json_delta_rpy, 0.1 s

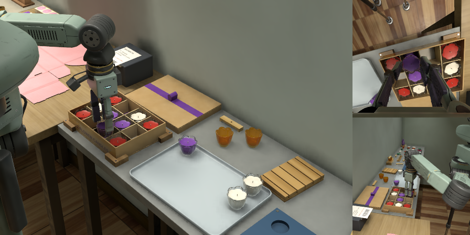R 534 -48 77, -1 -1 -100, 57 83 -1, 45. Base. Camera -364 -751 877, 72 39 -58, 48 -88 0

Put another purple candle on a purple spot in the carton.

{"arm": {"position": {"x": -0.4, "y": -0.1, "z": -4.0}, "rotation": {"roll": 0.0, "pitch": -0.2, "yaw": -0.1}, "grip": 0.36}}
